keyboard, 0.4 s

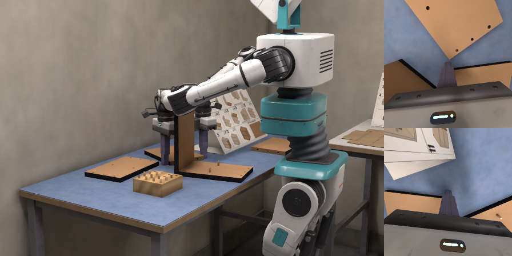R 47 593 2251, 2 100 2, 53 1 -85, 0. L -107 592 2150, -3 100 -1, -54 0 84, 0. Base. Camera 605, 0 21 98, 100 0 0

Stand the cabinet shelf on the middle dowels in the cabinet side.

R> d12 r1 w8 L> a12 s7
